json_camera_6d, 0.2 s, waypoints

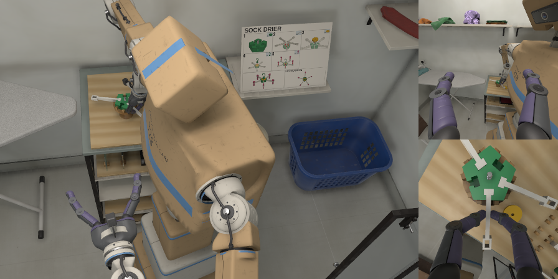R -299 -122 1844, -24 40 88, 69 -57 45, 3, tips 0 -11 145, 0 9 146. L -230 106 994, -31 -76 57, 95 -24 20, 126, tips 0 75 146, 0 -74 147. Base. Camera 1567, 9 -57 -82
{"right": {"position": [-0.299, -0.122, 1.844], "rotation": [-0.684, -0.717, 0.138, 0.689, -0.571, 0.447], "gripper": 0.003, "thumb": [0.000, -0.011, 0.145], "index": [0.000, 0.009, 0.146]}, "left": {"position": [-0.230, 0.106, 0.994], "rotation": [0.017, -0.608, -0.794, 0.950, -0.237, 0.203], "gripper": 0.126, "thumb": [0.000, 0.075, 0.146], "index": [0.000, -0.074, 0.147]}, "base": [0.000, 0.000, 0.000]}

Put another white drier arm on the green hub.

{"right": {"position": [-0.299, -0.122, 1.843], "rotation": [-0.684, -0.717, 0.138, 0.689, -0.571, 0.447], "gripper": 0.000, "thumb": [0.000, -0.007, 0.144], "index": [0.000, 0.005, 0.144]}, "left": {"position": [-0.230, 0.106, 0.994], "rotation": [0.019, -0.608, -0.794, 0.950, -0.236, 0.203], "gripper": 0.126, "thumb": [0.000, 0.075, 0.146], "index": [0.000, -0.074, 0.147]}, "base": [0.000, 0.000, 0.000]}
